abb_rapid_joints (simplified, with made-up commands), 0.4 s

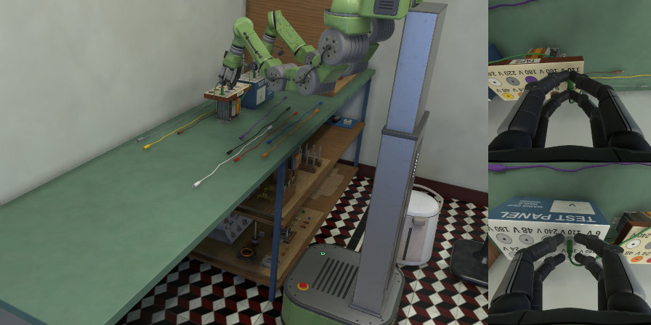R joints 23 29 39 54 137 136 15, 643 -397 180, 29 2 -96, -9 100 0, 14, tips 18 -15 147, 18 15 147, -18 15 146, -18 -16 146. L joints -29 39 27 56 123 134 61, 637 -81 187, 29 -3 -96, 9 100 0, 0, tips 18 5 148, 18 -6 148, -18 -5 148, -18 6 148. Torso joints 681. Base. Camera -280 1553 742, 40 -80 -44, -89 -46 3
T_ROB_R: MoveAbsJ [22.6,28.8,39.1,54.4,137.0,135.9,14.8], v10, fine, tool0;
T_ROB_R: g_MoveTo 13.8;
T_ROB_R: Set_thumb [18.4,-14.9,146.6];
T_ROB_R: Set_index [18.4,14.9,146.6];
T_ROB_R: Set_middle [-18.4,15.5,146.4];
T_ROB_R: Set_ring [-18.4,-15.5,146.4];
T_ROB_L: MoveAbsJ [-29.4,39.0,26.8,55.7,122.9,134.5,61.5], v10, fine, tool0;
T_ROB_L: g_MoveTo 0.0;
T_ROB_L: Set_thumb [18.4,4.8,147.6];
T_ROB_L: Set_index [18.4,-5.9,148.1];
T_ROB_L: Set_middle [-18.4,-4.8,147.7];
T_ROB_L: Set_ring [-18.4,5.6,147.9];
Set_torso [681.0];
Set_base [0.0,0.0,0.0];

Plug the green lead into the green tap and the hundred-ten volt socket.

T_ROB_R: MoveAbsJ [22.6,29.1,38.8,54.2,137.2,135.6,15.0], v10, fine, tool0;
T_ROB_R: g_MoveTo 14.4;
T_ROB_R: Set_thumb [18.4,-14.8,146.1];
T_ROB_R: Set_index [18.4,15.7,146.3];
T_ROB_R: Set_middle [-18.4,15.4,146.4];
T_ROB_R: Set_ring [-18.4,-15.4,146.4];
T_ROB_L: MoveAbsJ [-29.1,39.7,25.3,55.4,124.4,132.6,62.7], v20, fine, tool0;
T_ROB_L: g_MoveTo 0.5;
T_ROB_L: Set_thumb [18.4,-37.7,111.2];
T_ROB_L: Set_index [18.4,50.4,88.9];
T_ROB_L: Set_middle [-18.4,48.4,90.5];
T_ROB_L: Set_ring [-18.4,-48.5,89.7];
